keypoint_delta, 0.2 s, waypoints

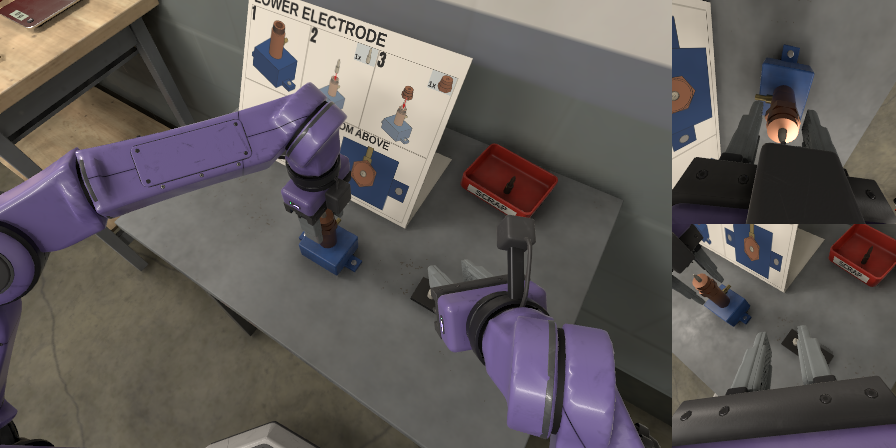R 111 454 191, -11 72 69, 99 0 16, 31. L -55 532 323, 0 100 0, -57 0 -82, 46. Base. Camera 636, -6 86 51, 100 7 0

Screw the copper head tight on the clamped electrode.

R500500500 L500500500523500533477500467 B500500500
